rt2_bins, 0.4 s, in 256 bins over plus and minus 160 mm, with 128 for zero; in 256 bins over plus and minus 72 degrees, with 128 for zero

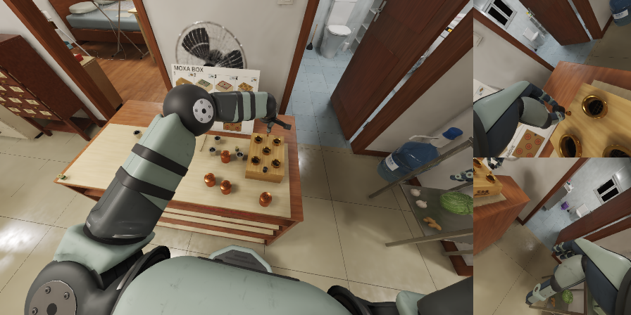R 345 -460 287, 1 0 -100, 100 -4 1, 81, tips 13 -10 103, 18 89 104, 3 90 105, -11 90 102. L 648 -35 123, 1 0 -100, -98 22 -1, 5, tips 12 -27 105, 13 -53 105, 6 -37 57, -9 -35 51. Base. Head 11 54. Camera 126 12 614, 57 11 -81, 19 -98 0

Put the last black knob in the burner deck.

0 128 128 128 128 128 128 0 128 128 128 128 128 128 128 128 128 128 128 128 128 129 128 128 128 128 255 128 128 128 128 128 128 128 128 128 128 128 128 128 128 128 128 128
